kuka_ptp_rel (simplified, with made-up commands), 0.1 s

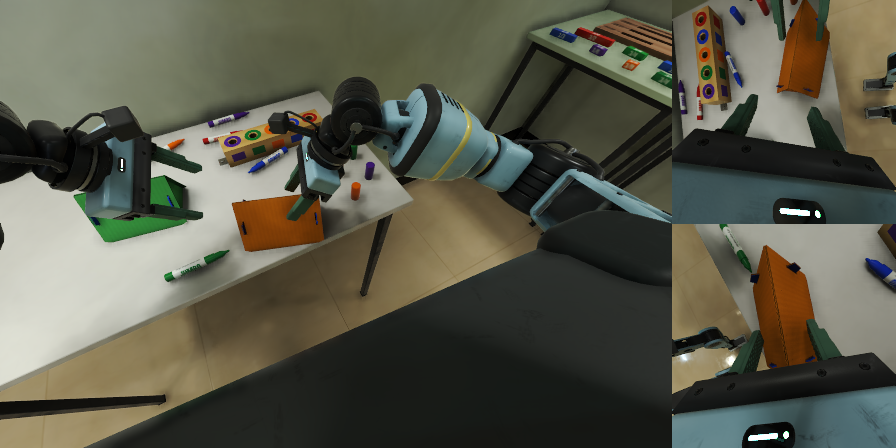R joints 89 35 -59 108 -104 76 -15, 514 -64 82, 12 53 -84, 97 -23 0, 61. L joints 98 39 -57 109 -98 76 -48, 534 87 155, 19 -54 -82, -90 24 -37, 70. Torso joints 342. Base. Camera 200 -26 469, 50 -20 -84, -38 -93 0

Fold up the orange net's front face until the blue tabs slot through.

R: PTP_REL {A1 0.78, A2 1.49, A3 0.83, A4 1.61, A5 1.13, A6 1.13, A7 0.39}
R: GRIP(72.2)
